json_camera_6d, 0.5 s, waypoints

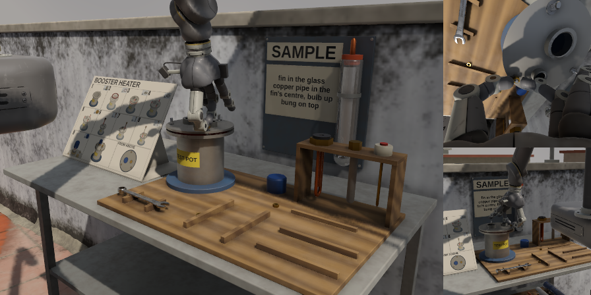R -36 -54 983, 9 91 40, 29 -41 86, 12, tips 0 -19 158, 30 122 159, 0 17 161, -30 121 161. Base. Camera 385, 0 -97 -26
{"arm": {"position": [-0.036, -0.054, 0.983], "rotation": [-0.953, -0.041, 0.302, 0.291, -0.412, 0.863], "gripper": 0.012, "thumb": [0.000, -0.019, 0.158], "index": [0.030, 0.122, 0.159], "middle": [0.000, 0.017, 0.161], "ring": [-0.030, 0.121, 0.161]}, "base": [0.000, 0.000, 0.000]}

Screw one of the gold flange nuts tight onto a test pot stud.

{"arm": {"position": [-0.036, -0.054, 0.982], "rotation": [-0.961, -0.030, 0.276, 0.263, -0.417, 0.870], "gripper": 0.003, "thumb": [0.000, -0.014, 0.158], "index": [0.030, 0.125, 0.156], "middle": [0.000, 0.012, 0.160], "ring": [-0.030, 0.125, 0.157]}, "base": [0.000, 0.000, 0.000]}
